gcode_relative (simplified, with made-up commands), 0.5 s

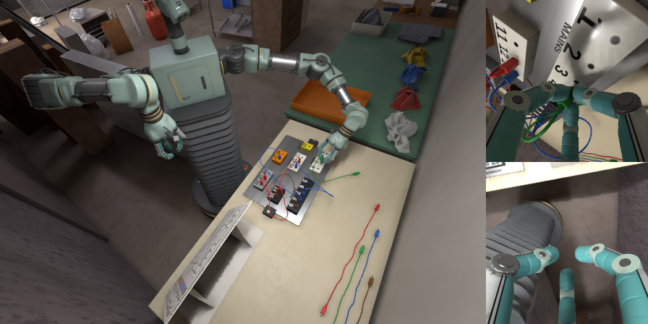R 436 -119 401, 0 0 -100, 0 -100 0, 23, tips 0 -19 146, 17 9 147, -17 10 147. L 454 498 74, 13 -56 -82, -10 81 -57, 10, tips 0 16 146, 12 1 143, -11 -1 143. Base. Camera 973 30 947, -59 9 -80, 29 95 -10

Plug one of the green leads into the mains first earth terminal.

T1 G91 G1 X0.0 Y0.0 Z0.0 A0.0 B0.0 C0.0 S22.7
T2 G91 G1 X-0.3 Y0.0 Z-7.7 A0.0 B0.0 C0.0 S0.0
